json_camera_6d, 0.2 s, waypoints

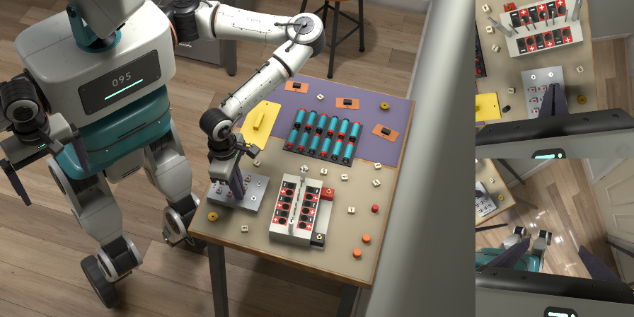R -390 51 1334, 2 60 80, -80 48 -35, 128. L 4 88 1610, 21 64 74, -32 76 -57, 3. Base. Camera 1384, -2 -60 -80
{"right": {"position": [-0.390, 0.051, 1.334], "rotation": [0.594, 0.637, -0.491, -0.804, 0.483, -0.345], "gripper": 0.128}, "left": {"position": [0.004, 0.088, 1.610], "rotation": [0.924, 0.124, -0.363, -0.324, 0.758, -0.566], "gripper": 0.003}, "base": [0.000, 0.000, 0.000]}

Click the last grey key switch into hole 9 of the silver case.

{"right": {"position": [-0.390, 0.051, 1.334], "rotation": [0.594, 0.637, -0.491, -0.804, 0.483, -0.345], "gripper": 0.128}, "left": {"position": [0.004, 0.090, 1.612], "rotation": [0.923, 0.122, -0.364, -0.323, 0.759, -0.566], "gripper": 0.000}, "base": [0.000, 0.000, 0.000]}
